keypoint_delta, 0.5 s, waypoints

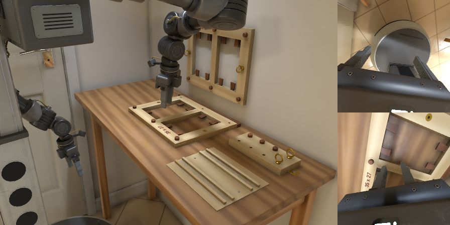R -9 396 985, -9 99 9, 44 -4 90, 35. L -413 730 1036, 18 98 -4, 63 -15 -77, 110. Base. Camera 1270, 0 41 91, 100 0 0

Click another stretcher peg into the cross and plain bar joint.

R617501408494496576554496490 L500500500 B500500500
